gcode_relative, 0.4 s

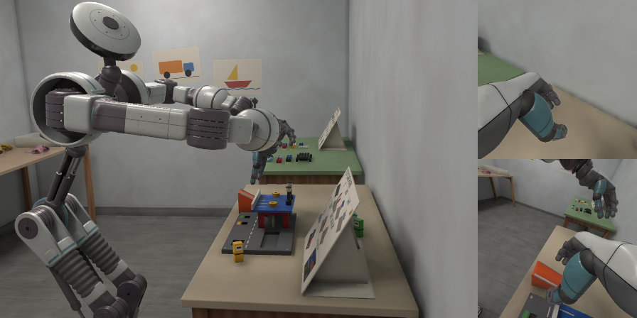R 594 238 155, -30 0 -95, -1 100 0, 71, tips 21 12 153, 30 103 154, 6 104 154. L 703 498 254, 48 -47 -74, -71 -71 -1, 50, tips 21 -23 153, 30 -93 155, 6 -93 155. Base. Camera 849 -1588 601, -17 97 -20, 99 16 -4

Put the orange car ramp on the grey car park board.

T1 G91 G1 X-16.3 Y24.7 Z-53.5 A-0.1 B-1.0 C4.8 S71.1
T2 G91 G1 X0.0 Y0.0 Z0.0 A0.0 B0.0 C0.0 S49.5
